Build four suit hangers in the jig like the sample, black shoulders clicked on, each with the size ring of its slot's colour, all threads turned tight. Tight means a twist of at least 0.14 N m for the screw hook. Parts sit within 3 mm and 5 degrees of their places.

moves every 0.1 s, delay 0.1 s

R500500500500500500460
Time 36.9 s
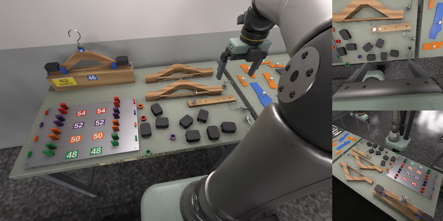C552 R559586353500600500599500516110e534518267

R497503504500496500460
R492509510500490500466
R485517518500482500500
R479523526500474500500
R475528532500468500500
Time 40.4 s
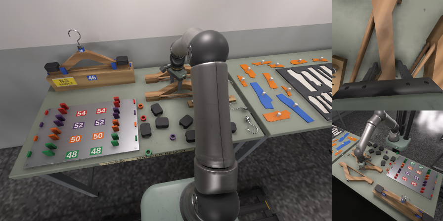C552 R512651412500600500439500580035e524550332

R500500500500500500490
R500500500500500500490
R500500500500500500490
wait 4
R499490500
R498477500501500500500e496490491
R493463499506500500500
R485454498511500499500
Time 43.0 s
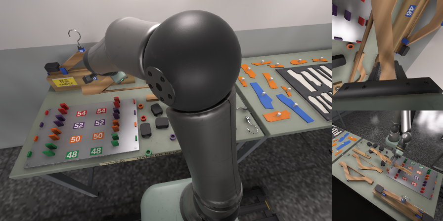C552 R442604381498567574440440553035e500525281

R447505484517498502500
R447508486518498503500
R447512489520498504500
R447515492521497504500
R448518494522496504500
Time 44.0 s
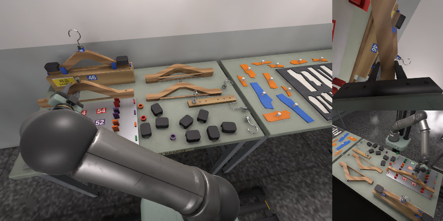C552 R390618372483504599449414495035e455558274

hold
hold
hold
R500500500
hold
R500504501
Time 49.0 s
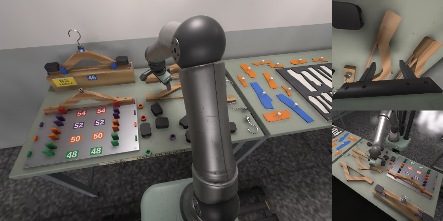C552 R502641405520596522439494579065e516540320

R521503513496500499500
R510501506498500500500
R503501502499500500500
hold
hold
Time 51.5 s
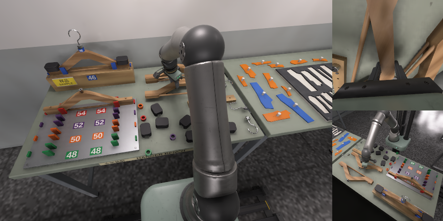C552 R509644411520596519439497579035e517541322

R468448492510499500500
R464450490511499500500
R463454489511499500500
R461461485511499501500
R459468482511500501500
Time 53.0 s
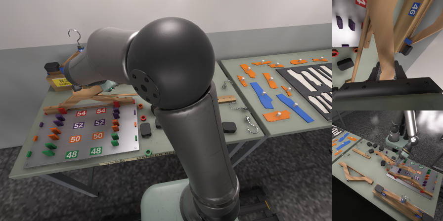C552 R437607374511563577446439558035e495528283

R449508474521500503500
R450510476523499503500
R450512478526499502500
R451513479527499502500e441543483
R455514481527499501500e443549482
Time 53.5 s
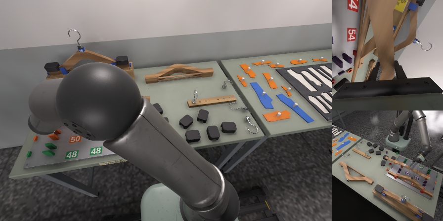C552 R409613360507525596449418526035e468544277

R461513484526499500500
R470511489521499500500
R480508492515498500500
R491504496507499500500
hold
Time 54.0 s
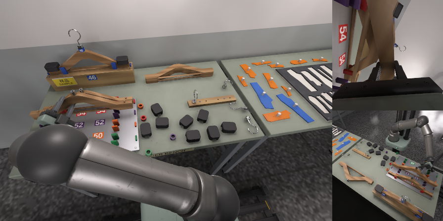C552 R392619353505488599450414492035e450564272

hold
hold
R500499500501500499500
hold
R500504501
R500512501500500500500
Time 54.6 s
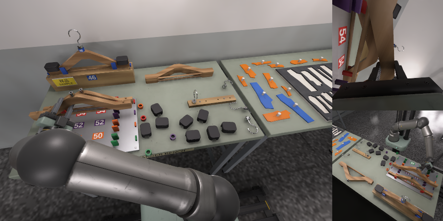C552 R392619353505487599450414491035e450565272

R500520501
R500523501
R501523501
R501520500
R500514500
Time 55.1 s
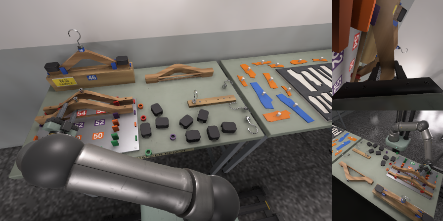C552 R392630354505487599450414491035e446572272

R500506500
hold
R500500500
hold
R500500500500500500520
hold
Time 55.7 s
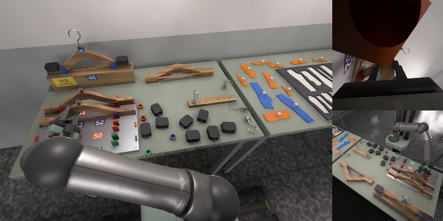C552 R392632354505487599450414491037e445573273

hold
hold
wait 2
R499499490
R500498479
R503496474499500498500
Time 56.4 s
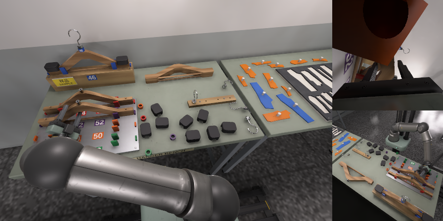C552 R392632351505487599450414491055e445572270

R509494476498501496510
R519490483496502492500
R529487491493503489500
R540483497490504486500
R547482501487504484500
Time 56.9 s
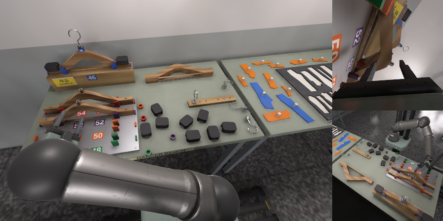C552 R402627342507494600438421500065e454557267

R550485509482505487500
R548491519477506492500
R546496530473508497500
R544500536470510500500
R542502539469511502500
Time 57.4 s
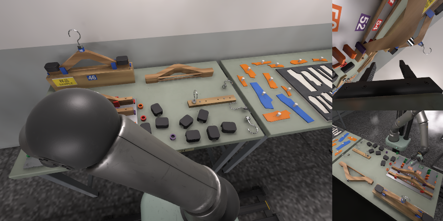C552 R428622351519533593428440536065e478536277

R540502539469510503500
R539502540472509502500
R538503541475507501500
R537505542478505501500
R537505543481504501500
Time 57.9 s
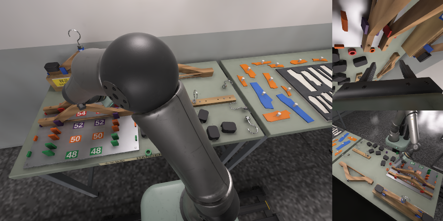C552 R450623373530575559439467572065e493532292

R536506543485503501500
R535508545488501501500
R534509547490499500500
R534510548492498500500
R534510548494498500500
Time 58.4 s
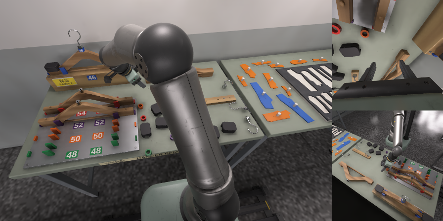C552 R469627398531587538442486580065e499539311

R534510548495498500500
R533510548495498500500
R533510549495498500500
R533511549496498501500
R533511548496497501500
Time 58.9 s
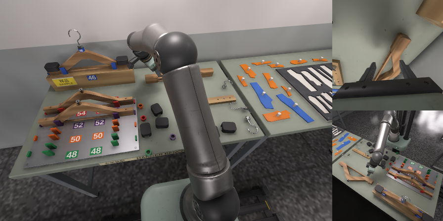C552 R488633425529591529439494579065e506553331

R531509545496497500500
R528509542496498500500
R521507532497499500500
R514504521498499500500
R506500511
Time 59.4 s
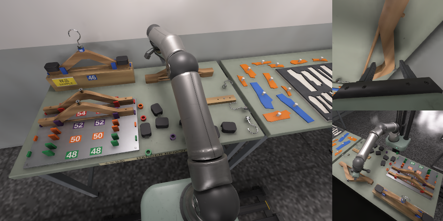C552 R502638446528593523436500577065e511576347

hold
hold
hold
R502508502
R505516504
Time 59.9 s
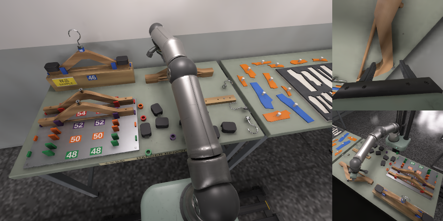C552 R503638448528593523436500577065e511578348

R507522506
R507521506
R506520505
R505516504
R503509502
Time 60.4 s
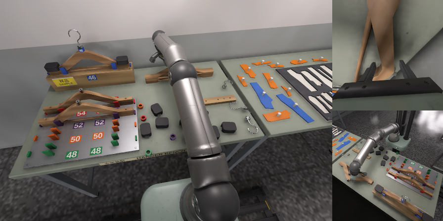C552 R507649451528593523436500577065e513584350

hold
hold
R499500500500499501460
R499500500500499501460
R500500500500500500460
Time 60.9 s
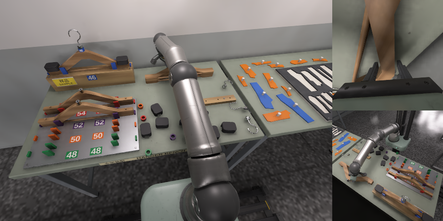C552 R507650451527594523435500576035e513584350

R500500500500500500490
R500500500500500500490
R500500500500500500490
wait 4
R500489500
R498478498
R493471491500501500500
R486471483500502500500
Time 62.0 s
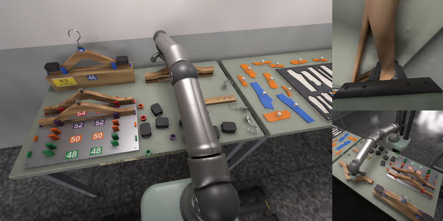C552 R506644450527594523435499576035e513580349

R477469474501502501500
R470469465501503502500
R466469460501503503500
R465469459501503503500
R465469458501503503500
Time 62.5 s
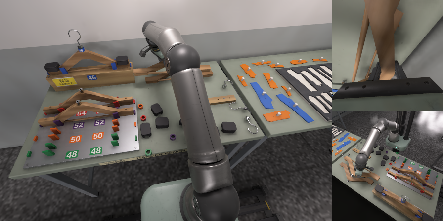C552 R492628433524594524439495579035e509555334

R464470458502504502500
R464472458503504502500
R464474458504503502500
R465476457506503501500
R464478456507503500500
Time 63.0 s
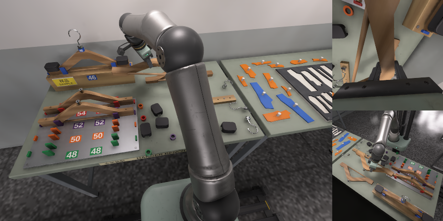C552 R472613410521593529445486583035e504539314

R463481456509503500500
R463483455510502500500
R463485454512502500500
R464487454513503500500
R463489454515502499500
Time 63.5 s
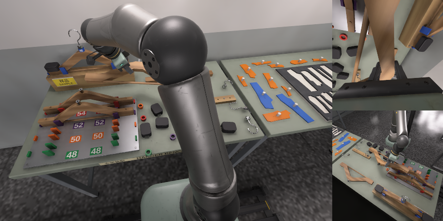C552 R452603385522586546450469581035e500530295

R463491455516502499500
R462495457518501500500
R462499460520501500500
R462504462521501500500
R461508464523500500500
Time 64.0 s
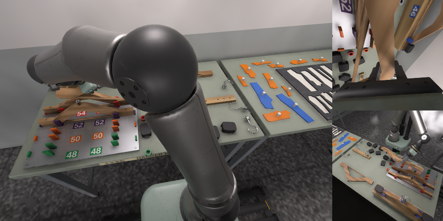C552 R431601362524565572452444567035e491530282

R461511466526499500500
R460515468528498499500
R459520470530497499500
R459523472531496500500
R462524475530495500500
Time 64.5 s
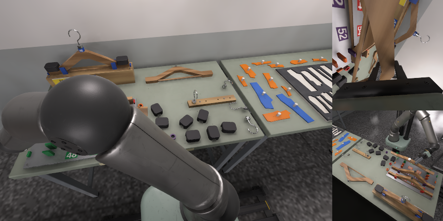C552 R409609344521520596450418529035e465546272

R467523479527495500500
R475518484520496500500
R484511489513497499500
R493505495507499499500
hold
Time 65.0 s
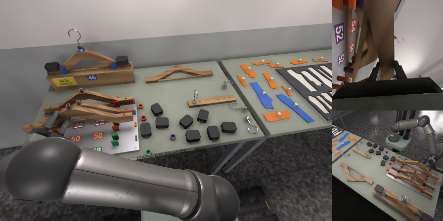C552 R395619335514482597450414492035e449565265

R501500501500500500500
hold
R500500500
R500507500
R501515500
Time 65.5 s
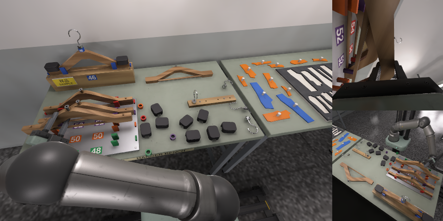C552 R395619335514482597450414491035e449566266

R500521501
R500522501
R500520500
R501517500
R500510500
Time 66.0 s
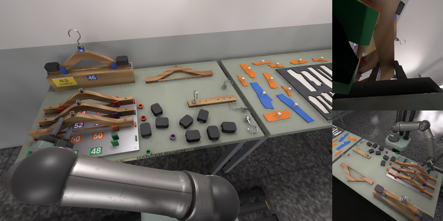C552 R395630335514482597450414491035e445573266

R500503500
hold
hold
R500500500500500500520
hold
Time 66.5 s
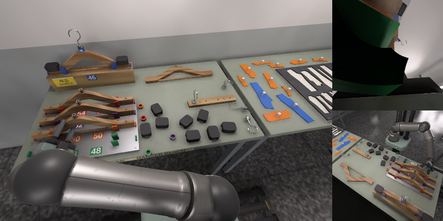C552 R395632335514482597450414491049e444574266

hold
hold
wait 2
R499499490
R498498480
R500496476499500499500
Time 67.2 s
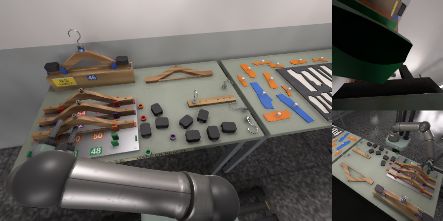C552 R395631331514482597450414491055e445573264

R504493480497501498510
R512487487495502496500
R521482495492503495500
R531474502489503493500
R538470507485503492500
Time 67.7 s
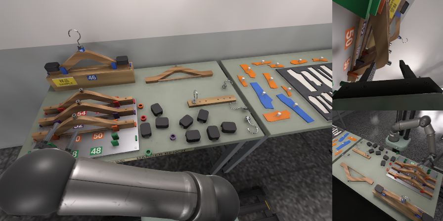C552 R404623325517493598443418504065e453559263

R542473513481504493500
R542481521478506495500
R541492530475508499500
R540501537473509502500
R538507542471510504500
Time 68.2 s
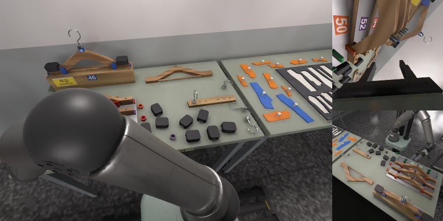C552 R426615338528533590441432543065e477536273

R537510543470510505500
R536511544470510505500
R536511544472509504500
R534511544475507504500
R535510545478505503500
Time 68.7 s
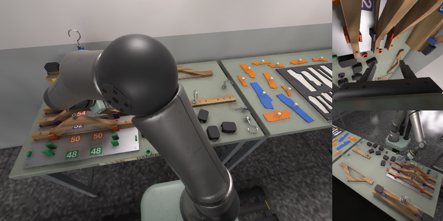C552 R446621362536576555456462582065e492531289

R534510546482503502500
R533511546485501501500
R533512546487499500500
R533512548489498500500
R533512549493496499500
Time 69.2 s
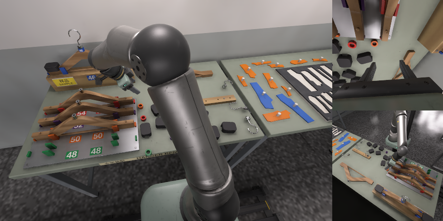C552 R465627388535589530458486590065e497537308

R533513549495495499500
R532513549497494499500
R532513550498493499500
R531513550498493498500
R531513550498493498500
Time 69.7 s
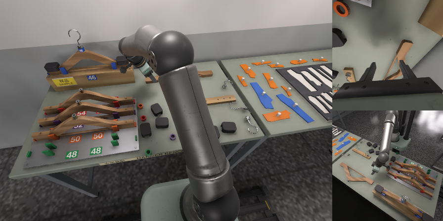C552 R483634416535590527448494585065e502549325

R531514550498493498500
R531513549498493499500
R529513547498493499500
R527511543499494499500
R520509533500495499500
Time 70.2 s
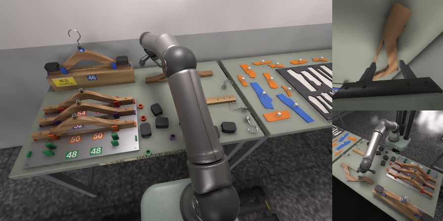C552 R499641441533590527438499578065e509568342

R514506521500497499500
R506502510
hold
hold
hold
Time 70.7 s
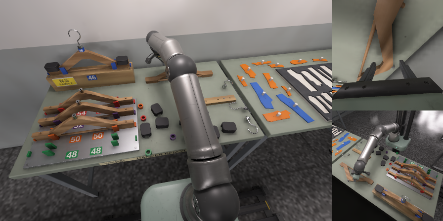C552 R503643447533590528436500577065e510574346

R503507503
R506515506
R508521507
R508521507
R507520506
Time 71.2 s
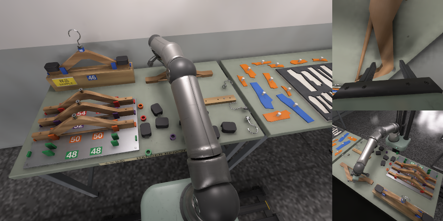C552 R506651450533590528436500577065e511580348

R506516505
R503509503
hold
R500500500
R500500500500500500460
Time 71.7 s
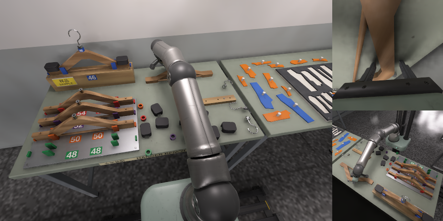C552 R507655451533590528436500577065e512583350

R500500500500500500460
R500500500500500500460
R500500500500500500465
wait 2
R500489499
R498478497
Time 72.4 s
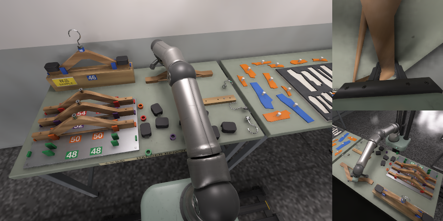C552 R507655451533590528436500577035e512582349

R493470491
R486470483500501500500
R478468473501502501500
R472468464501503501500
R468467459501503501500
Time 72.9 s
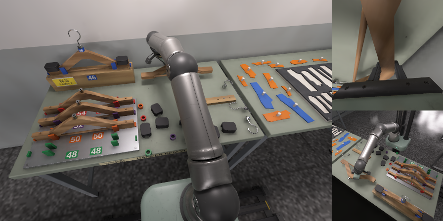C552 R500639442532590529437497578035e509564340

R466467458501503502500
R466467457501503502500
R465469457502503501500
R465470457503503501500
R465472456504503501500
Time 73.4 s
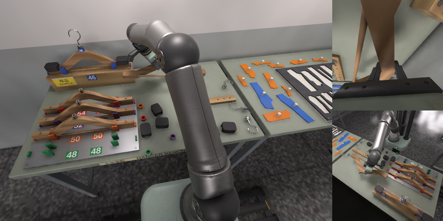C552 R481622419531590531442492581035e504545322

R465475455506504501500
R464477455507504501500
R465479455508503500500
R465481455510503500500
R464483454512503500500
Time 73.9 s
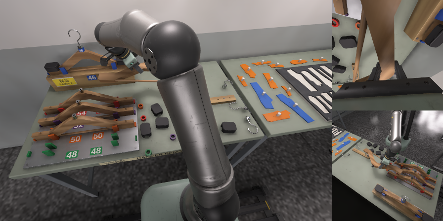C552 R462609394532586541448480583035e499533302

R464485453513503500500
R465487453514503501500
R464487452515502501500
R464488452515502501500
R464491453515502501500
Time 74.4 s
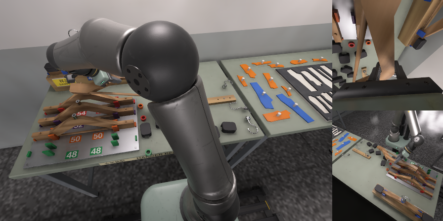C552 R442601368533572561453457577035e495529286

R464495455517501501500
R465498456519500501500
R465502458520499501500
R466506460521499500500
R467512461523498499500
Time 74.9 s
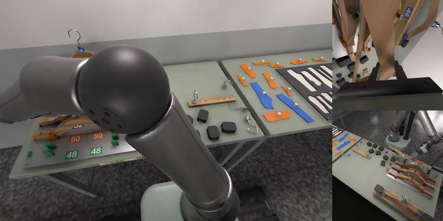C552 R423600344532548582455432558035e481533276

R468515462525498499500
R469519464526497499500
R469524466527496499500
R472526469527495498500
R476526474524496497500e460548467
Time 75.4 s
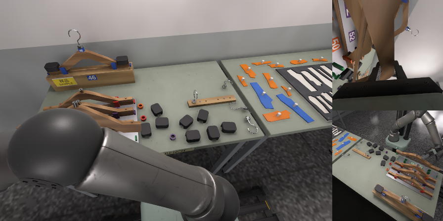C552 R406610324527503596452414516035e457553264

R482521481519497498500e471541465
R488514486513497499500e483530472
R495506494506498499500e493515486
R499502498502499499500
hold
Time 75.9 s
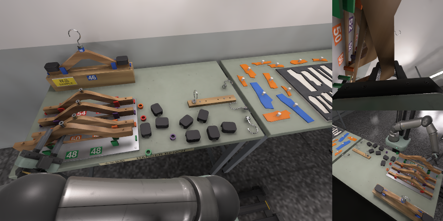C552 R398618316522478595450414491035e448567253

hold
R500508501e497506494
R500516501e494513489
R499522500e492517491
R500523500
